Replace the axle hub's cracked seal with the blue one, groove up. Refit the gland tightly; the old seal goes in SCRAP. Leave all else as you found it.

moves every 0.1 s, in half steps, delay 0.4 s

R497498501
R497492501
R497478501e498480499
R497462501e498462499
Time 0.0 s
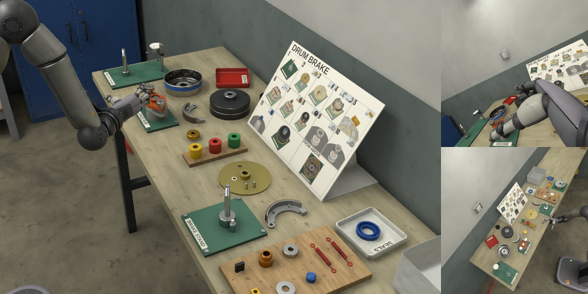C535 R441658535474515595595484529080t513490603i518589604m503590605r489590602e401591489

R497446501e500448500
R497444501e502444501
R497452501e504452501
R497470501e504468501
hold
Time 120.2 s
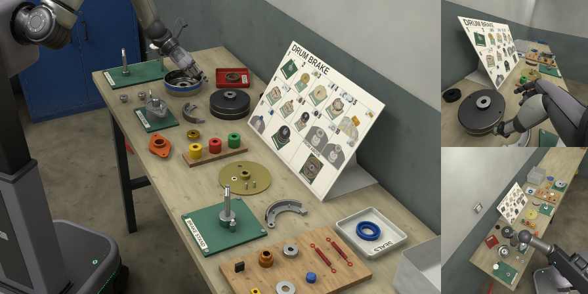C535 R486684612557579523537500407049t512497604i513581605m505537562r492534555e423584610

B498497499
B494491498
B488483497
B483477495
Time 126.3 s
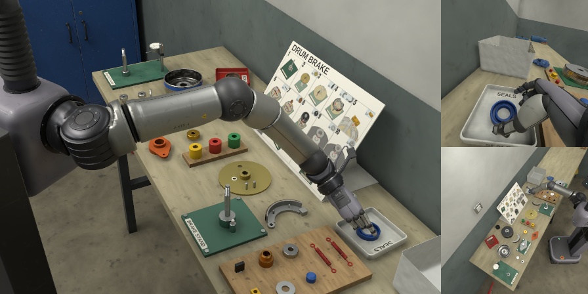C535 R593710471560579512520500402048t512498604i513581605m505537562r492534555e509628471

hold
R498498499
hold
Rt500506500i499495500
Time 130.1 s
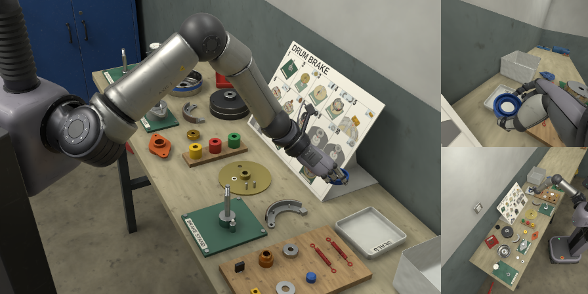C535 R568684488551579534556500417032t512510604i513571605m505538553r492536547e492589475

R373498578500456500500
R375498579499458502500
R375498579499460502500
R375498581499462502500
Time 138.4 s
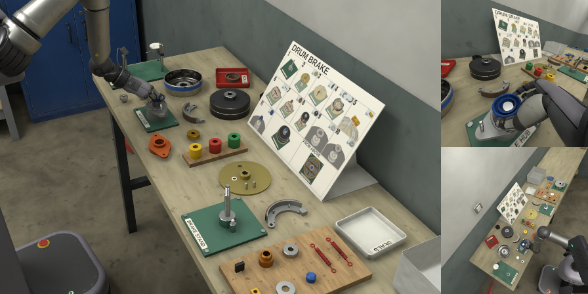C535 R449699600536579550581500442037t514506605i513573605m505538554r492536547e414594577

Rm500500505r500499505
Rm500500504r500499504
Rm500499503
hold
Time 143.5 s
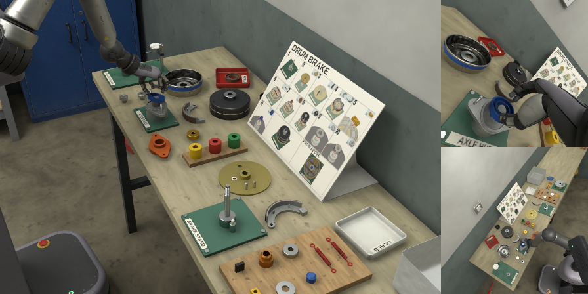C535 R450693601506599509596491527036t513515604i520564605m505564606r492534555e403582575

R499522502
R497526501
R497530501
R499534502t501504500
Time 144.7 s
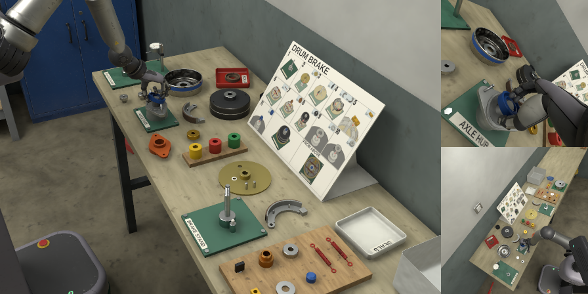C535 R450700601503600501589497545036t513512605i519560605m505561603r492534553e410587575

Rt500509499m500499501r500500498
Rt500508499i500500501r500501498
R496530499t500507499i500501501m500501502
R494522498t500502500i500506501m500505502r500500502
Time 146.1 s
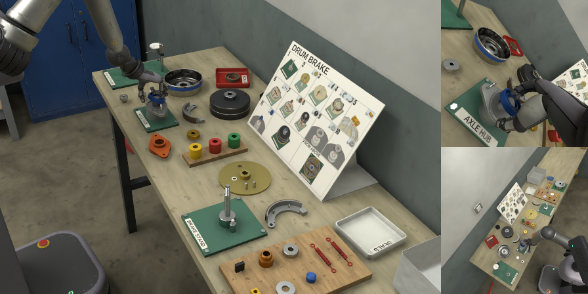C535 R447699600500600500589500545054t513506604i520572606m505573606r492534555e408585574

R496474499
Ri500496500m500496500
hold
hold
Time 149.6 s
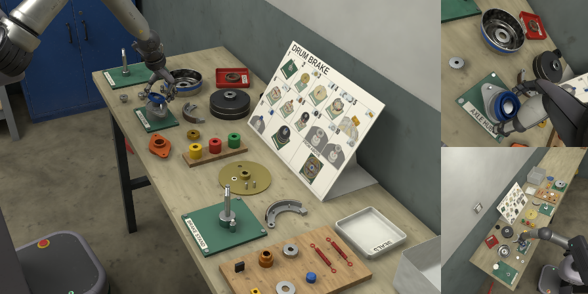C535 R451699602463591482582541540062t513502604i520576605m505577605r492534555e410590577

Rt500499500i500499500m500495500
Rt500504500i499498500m500499500
R496496499501500496500t500511500i499495500m500497500r500500498
R496494499505500491500t501518499i499492500m500494499
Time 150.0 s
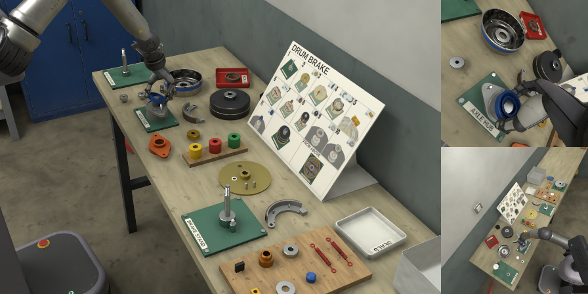C535 R451699602463591482582541540053t513505604i520571605m505572605r492534555e410590577

R494490498511500480500i499491500m500493499r500500497
R494488498516500471500i499490499m500491498
R492486498518500464500r500500498
R490486497519500462500t500516498r500500498
R489488496519500462500t500517498m500493499r500500498
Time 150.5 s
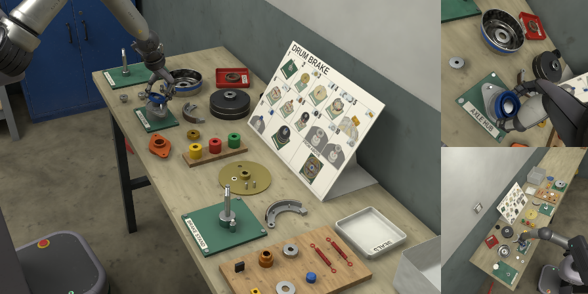C535 R451699602465592483583539541051t513507605i520571605m505572605r492534553e409589577

R489490496518500466500
R490492497513500473500r500501498
R492494498509500480500
R494496498
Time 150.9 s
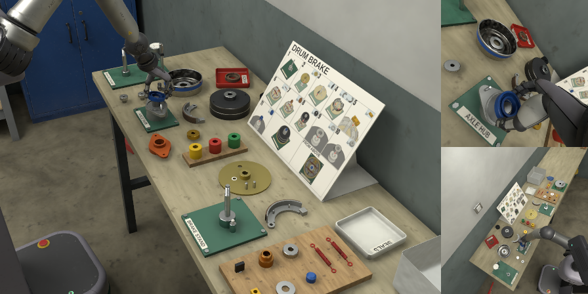C535 R450697602486599493588515544051t512507605i520570605m505571605r492534550e407585574

Rr500501498
hold
hold
R497504501t502518498m500492499r500501500
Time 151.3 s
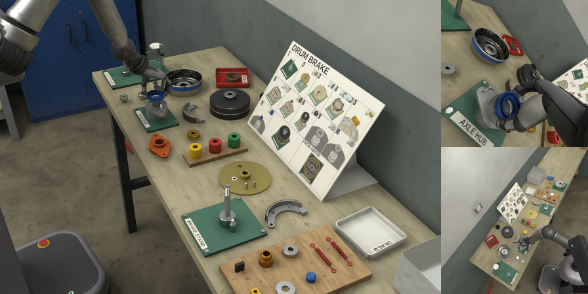C535 R450697601499600499590502545051t512507605i520570605m505571605r492535549e407584574

R497510501t502520498i499490500r500501500
R497516501m500491499
R499520502
R500520500
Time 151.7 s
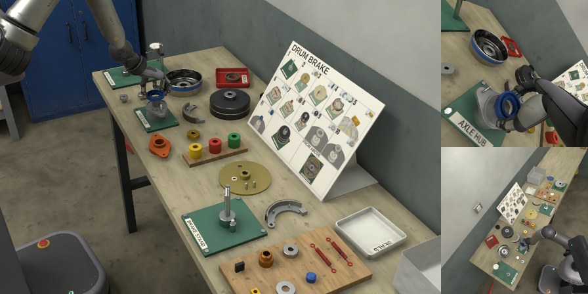C535 R450697601500600500590500545051t512507605i520570605m505571605r492536547e407584574

R500518500
R498514499
hold
hold
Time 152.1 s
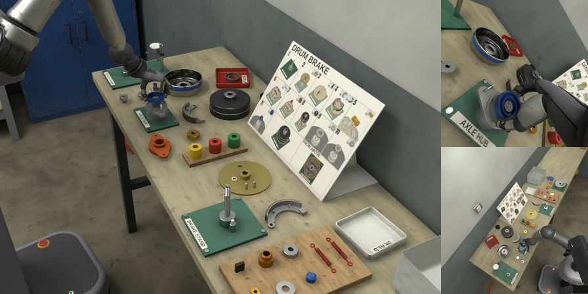C535 R450699601500600500590500544051t513507605i520570606m505571605r492537547e409586575

hold
R498504499t501515499i500492499m500493499
R498502499t500505500i500497500m500498500
R498500499t500499500i500501500m500501500
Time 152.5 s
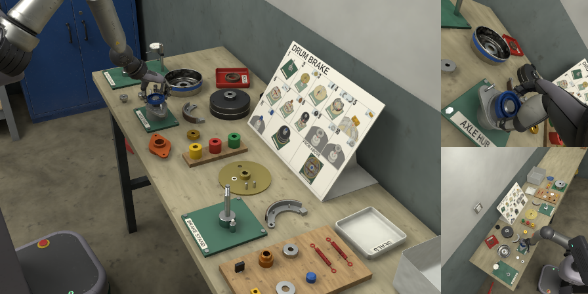C535 R450700601500600500590500544052t513506605i520571605m505571605r492537547e409587575

Rt500498500i500502500m500502500
R498498499t500497500i500503500m500503500
R498494499t500496500i500504500m500504500
R498484499t500496500i499505500m500505500r500499504
R497476501r500498505
R497472501i500502500r500498506
R497474501r500499504
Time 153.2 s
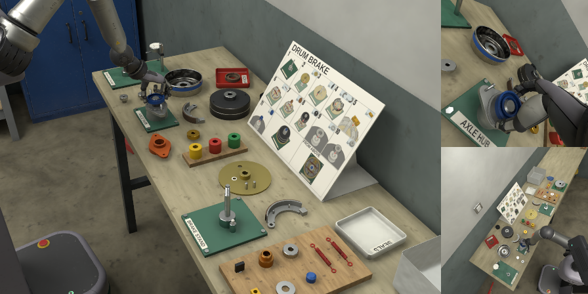C535 R450700601500600500590500544057t513504605i520573605m505574605r492537547e409587575

R498482499r500499503
hold
Rr500500501
Rr500500501
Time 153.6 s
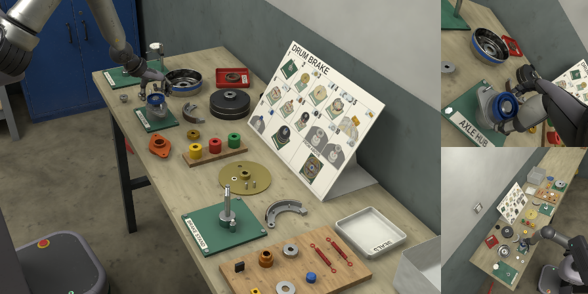C535 R450697601500600500590500545065t512500605i520578605m505578605r492534553e407584574

hold
R497498501
Rt500508500i500492500m500491500
Rt500512500i500489500m500488500
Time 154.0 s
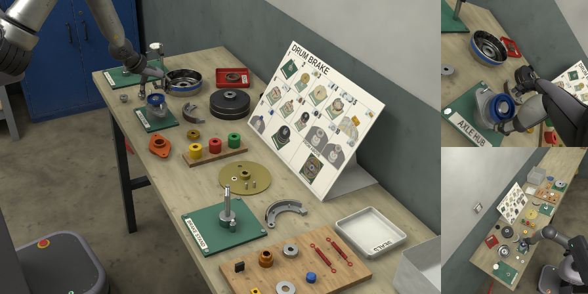C535 R450695601500600500590500545065t512500605i520578605m505578605r492534555e406583573

R497500501t500511500i500489500m500488500
Rt500504500i500495500m500495500
Rt500503500i500496500m500496500
Rt500503500m500498500
Rt500499500i500499500m500499500
Rt500507499i499495499m500496499r500500499
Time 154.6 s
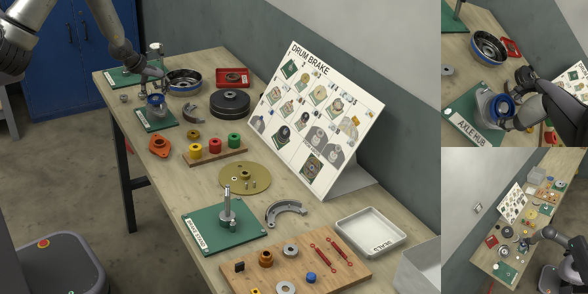C535 R449695601500600500590500545042t513511605i520567606m505566605r492534555e406583574

R498502499t500502500i500499500m500499500r500501500
R498510499t501510499i500496499m500496499r500500499
R498518499t500499500i500502500m500502500r500500501
R499524502
R499528502
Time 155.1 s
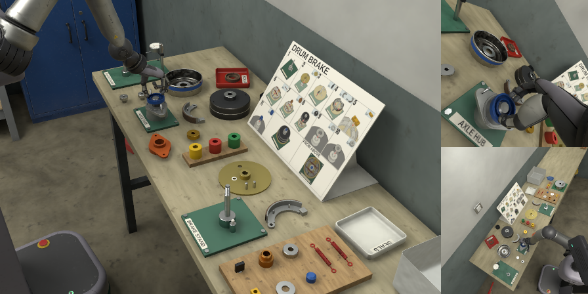C535 R449696601500600500590500545033t513516604i520562605m505562605r492534555e406583574

R497534501t500496501
R500538500t500495501i500503501m500504502
R500536500t500494501i501504501
R498532499
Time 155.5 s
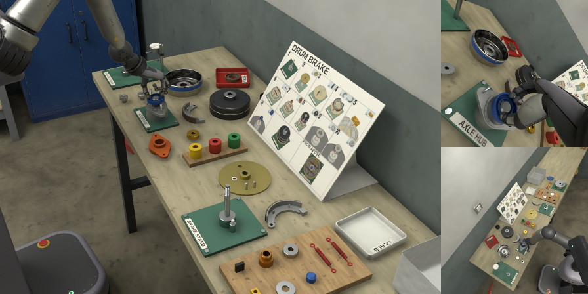C535 R449698601500600500590500544030t513518604i520561605m505561604r492534556e408585574

Rt500494501i501506501m501505502
Rt500493501
Ri501506501
Rt499491501i501506500m500505501
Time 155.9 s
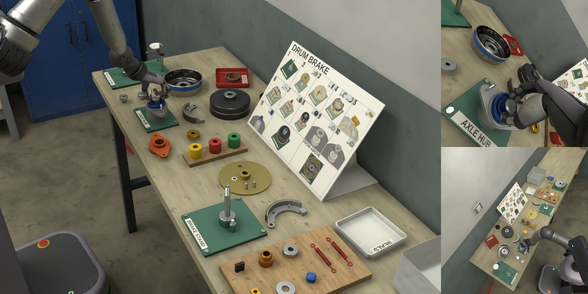C535 R450701601501600500590499544030t513518604i520561605m505562605r492534556e410588575

Rt499490501i501507500
R499520502t499486501i501510500m500508501
R499506502t500480500i501515500m500514501
R500486500500500500500t500478500i501517500m500515501
R501450490t500477499i501518499m500515500
R507416477501504496500t500499500i501516499m500513500
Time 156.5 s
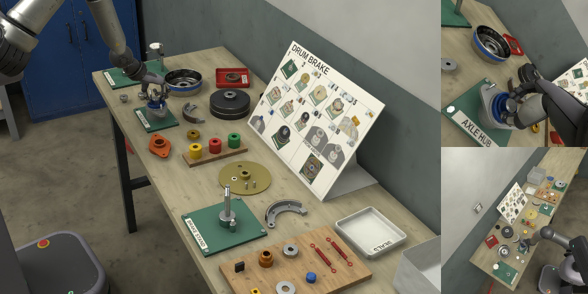C535 R449701601500600500590500544031t513519604i520562605m505563605r492534556e410588575

R501420446504526489500t500508501i500498500m500499500
R493446418509552480500t500510501i499492501m500493500
R492476409514574471500t500506500i499491501e454494531
R496492415519586466500m500496500e488508523
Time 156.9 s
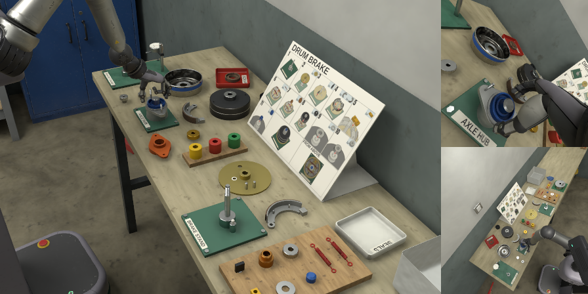C535 R450696600500600500590500544068t513498604i521580604m505578605r492534556e407583572

R498500422524590466500e514518515
R497502425528592467500m500499500e525526513
R495502427531592468500e527528513
R493502430535590469500e528530511
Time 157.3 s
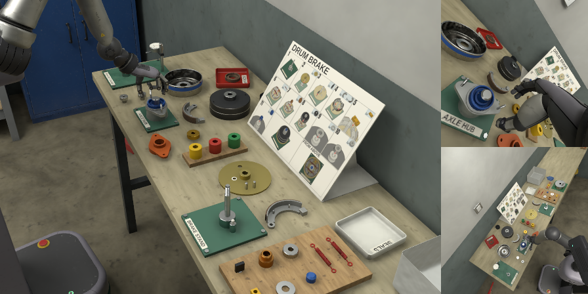C535 R450689587514599505598486512051t513508605i520571605m505572605r492534556e400579574

R493502432541586471500e535528503
R495504433547584471500e540526494
R495510431553582473500
R495520431557580473500
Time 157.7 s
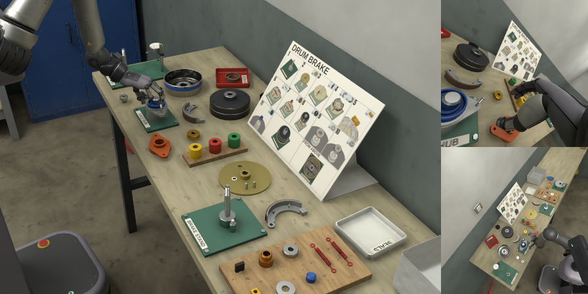C535 R450689576535593509587472459050t513508604i520571606m505571605r492534556e404583575

R497540434559576473500
R498560442559570475500
R497568459545550483500
R497560476527530490500
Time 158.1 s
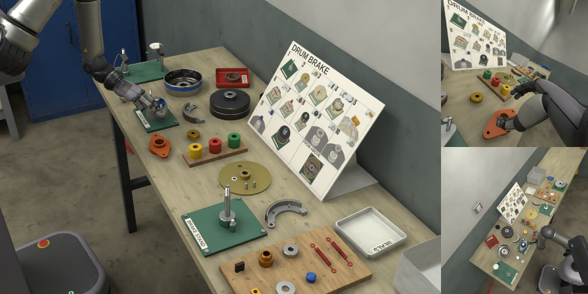C535 R450690565554583513554479419050t513508604i520571606m505571605r492534556e411587573

R497540489512512496500
hold
hold
hold
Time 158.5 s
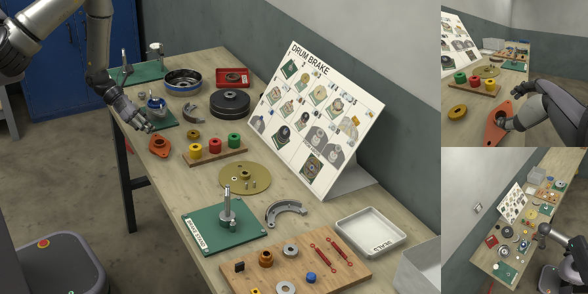C535 R450700557567573515524499403050t513508604i520571606m505571605r492534556e421597571

hold
Ri500501500m500499500
Rt500496501i499506501m499490496
Rt500489500i496512500m499475484
Rt500485499i494515498m500470468
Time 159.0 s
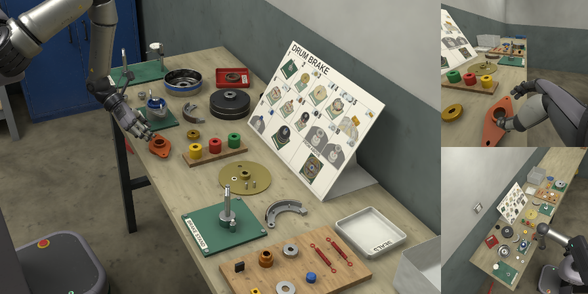C535 R450702557568572516522500402050t513508604i520571606m505571605r492534556e423600571

Rt500486498i494512497m501478466
hold
hold
Rm500499495
Rm500500496
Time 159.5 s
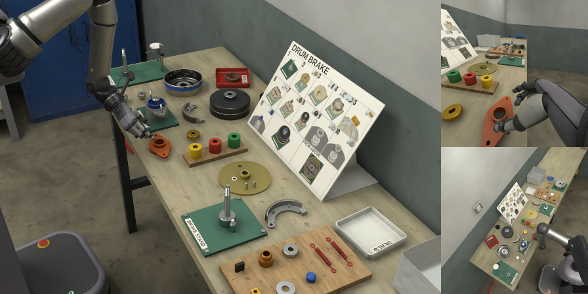C535 R450702557568572516522500402054t512496604i515585605m504541581r492534556e423600571

hold
hold
hold
hold
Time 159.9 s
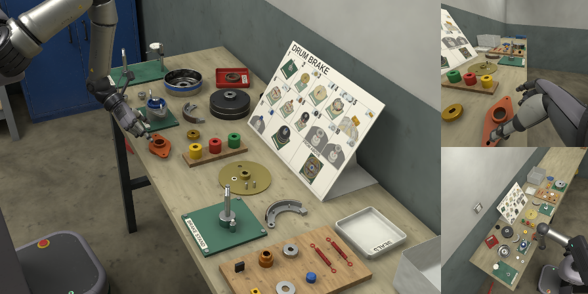C535 R450702557568572516522500402060t512490603i512589603m505536564r492534556e422600571

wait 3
R503508503t500509501i500491502
R511516504500502500500t500517501i500482502
R517526506t500515501i500483501
R522532505500504500500t500506500i500496500
R522538505t501509500i501492500m500500499r500500499
R520540504t500504500i500497500m500501500
R513538504t501511500i501489500m500500499r500500499
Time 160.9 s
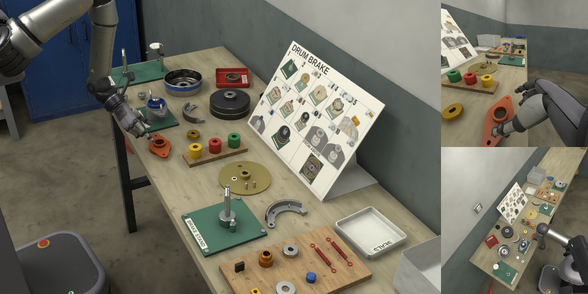C535 R451704557568572515522500402042t512501604i512576605m505536562r492534556e423602571

R508532502t499500500i500501500m500500501r500500501
R502522501t500498500
hold
Rt500498500
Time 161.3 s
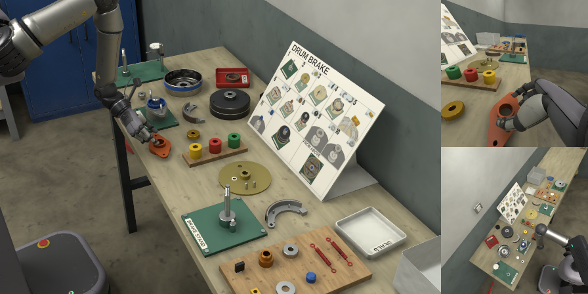C535 R455711558568572514520500402028t513511605i513567605m505537562r492534555e426608572

Rr500500499
hold
Rt499499500
Rt499505500i499495500
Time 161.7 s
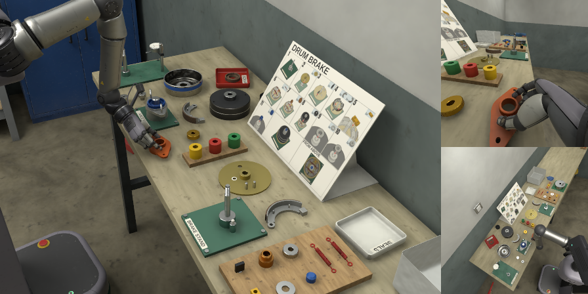C535 R456713558568572514520500402030t513510605i513569605m505537563r492534556e426611573

R499500502
hold
R499500502t499504500i500495500
Rt499504500i500495500
Rt499504500i500494500
Rt499505500i500497500
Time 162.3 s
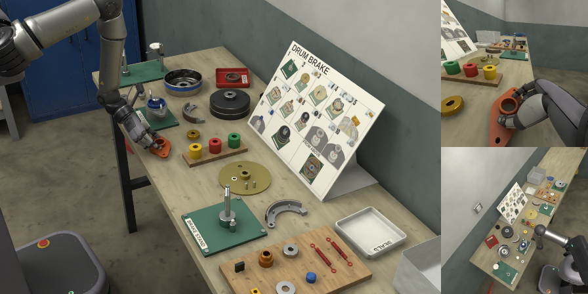C535 R456713558568572514520500402025t513513605i512566606m505537563r492534555e426611573

Rt499501500
Rt500508498i501491498m500500499
Rt501514496i502484496m500500497r500500497
Rt501519495i502480495
Rt500513497i501487497m500500497
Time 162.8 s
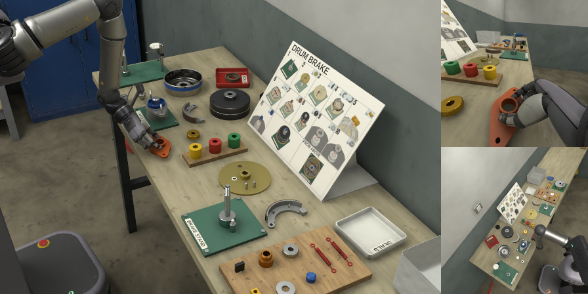C535 R456713558568572514520500402021t513516605i513563606m505537563r492534555e426611573

Rt500508499i501492499m500500497r500500498
Rt500510498i501490498r500500498
Rt500508499i501492499m500500497r500500498
Rr500500498
Rt500510498i500490498m500500497r500500498
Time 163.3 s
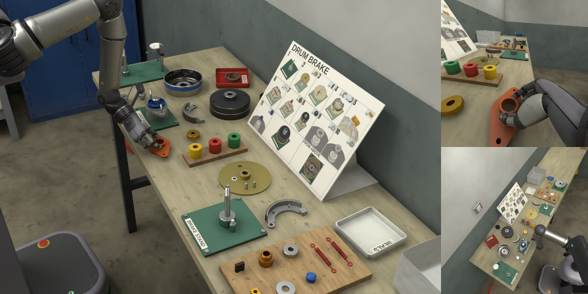C535 R456713558568572514520500402020t513517604i513562605m505537557r492534551e426611573

Rt501512498i501488497r500501498
Rt501514497i502486497m500500498
Rt501516496i502484496m500501498r500501499
R500490500t500510498i501490498r500501499
R500474500t500508499i500492499
R499442502r500501499
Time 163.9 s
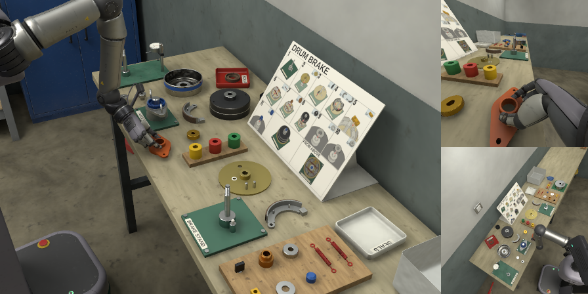C535 R456713558568572514520500402019t513517604i513561605m505537554r492535548e426611573

R497404501
R494378517
R489372541498496499500t501510498i501490498
R484394575498494499500t501512497i501488497
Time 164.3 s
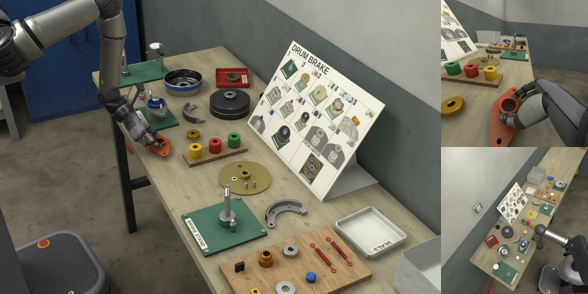C535 R456710558568572514520500402020t513517604i513562606m505538553r492536547e426608572

R479430609498492499500t502514497i502486497
R477464634500490500500t501516497i502484496
R475486646500490500500t502518496i503483495
R475500647500490500500i503482495
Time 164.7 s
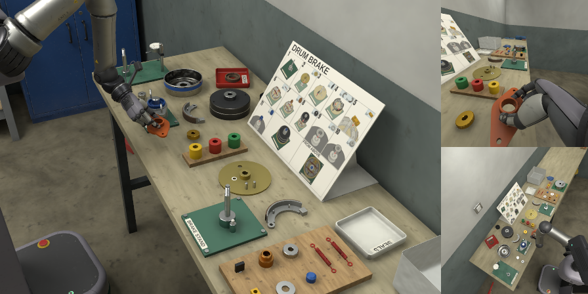C535 R455692563568572515522500402020t513517604i512561605m505538553r492536547e418590568

R474508643500492500500
R477520621500492500500
R483532583
R490534543
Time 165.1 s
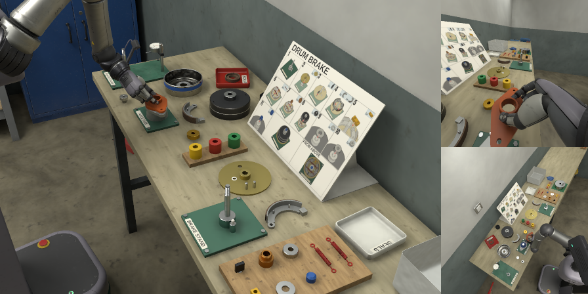C535 R452687585567572518527500404019t513517604i513561605m505538553r492536547e412589574

R495524515
hold
hold
hold
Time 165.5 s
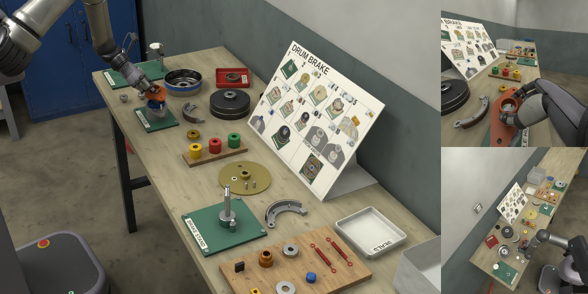C535 R449692601566572520530499405019t513517604i513561605m505538553r492536547e411596582

hold
R498500499502506501500
R498502499502510501500
R498508499500510500500
R498516499
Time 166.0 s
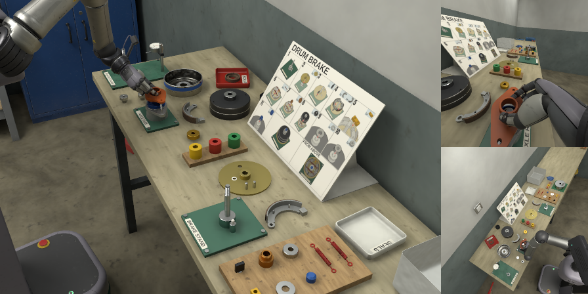C535 R449693601566572520530500405019t513517604i513561605m505538553r492536547e411597583

R498522499
R498528499
R499528502t503519495
R498526499
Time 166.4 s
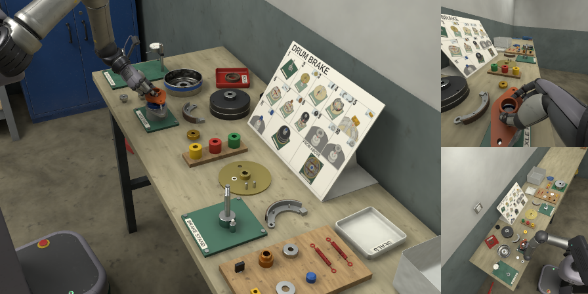C535 R449695601567572518526500403019t513517604i513561605m505538553r492536547e411599584

R498516499
R498508499
hold
hold
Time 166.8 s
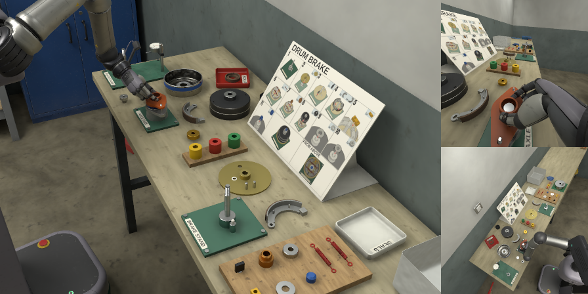C535 R449699601567572517525500403019t513517604i513561605m505538553r492536547e412603586

Rt501514497i501486497
Rt500505499i500495499
Rt500499500i500501500
Rt500498500i500502500
Rt500497500i500503500
Rt500496500i500504500
Rt499494500i499506500m500499504r500499504
Rt497494500i498507500m500500505
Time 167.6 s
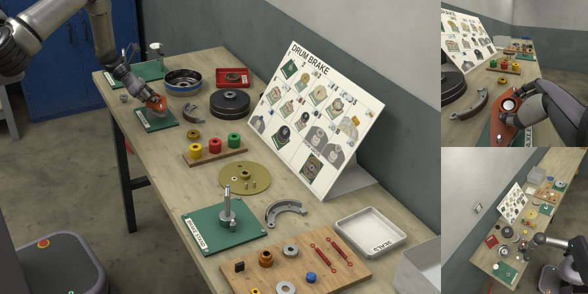C535 R449700601567572517525500403022t515516604i514563605m505538553r492536547e412604586

Rt497494500i498507500m500500505r500499504
Rt497496500i498506500m500500505r500499504
R500500500t497497500i498504500m500499504r500499504
R500488500t496498500m500499503r500499503
R497470501497498501500m500500502e489474494
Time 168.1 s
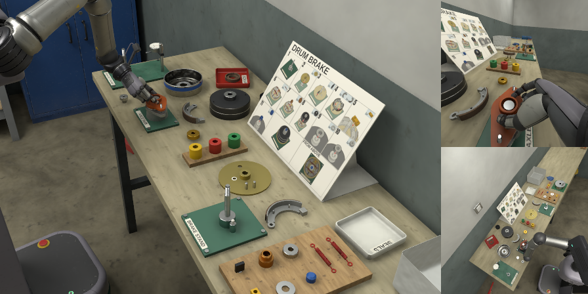C535 R449700601567572517525500403029t514511604i514568605m505537557r492535550e412604586

R495444509479478508500t499505500i500496500
R489426520457456515500t502513499i502487499m500500499r500500499
R482434536439430524500t502502500i501498500m500500501r500500501
R475454551429412529500i500502500m500500501
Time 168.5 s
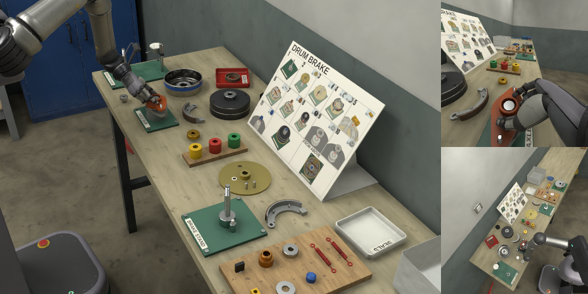C535 R449699601567572517526500403034t511507604i512572605m505536562r492534555e412602585

R472476558430400534500m500500501
R474488561433392537500
R475494557441388539500
R476496555449384540500
